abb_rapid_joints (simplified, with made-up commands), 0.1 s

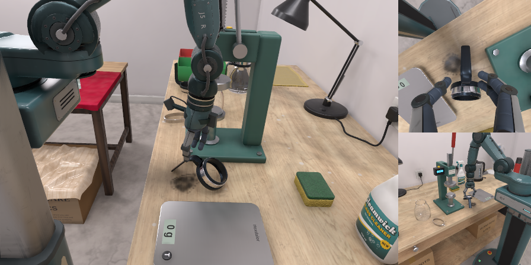R joints 93 -16 41 130 14 14 -65, 119 -365 966, 4 9 -100, 90 -43 0, 44, tips 0 -30 122, 10 29 123, -10 29 123. Torso joints 838. Camera -442 -354 1351, 86 -4 -51, -2 -100 5
MoveAbsJ [92.5,-15.6,41.0,129.6,13.6,14.2,-65.1], v10, fine, tool0;
g_MoveTo 44.4;
Set_thumb [0.0,-30.0,122.4];
Set_index [9.7,28.8,123.0];
Set_middle [-9.7,28.9,123.0];
Set_torso [837.8];

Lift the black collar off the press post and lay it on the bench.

MoveAbsJ [92.2,-15.4,31.8,134.2,12.0,18.9,-63.2], v400, fine, tool0;
g_MoveTo 47.5;
Set_thumb [0.0,-31.3,122.4];
Set_index [9.7,30.2,123.0];
Set_middle [-9.7,30.2,122.9];
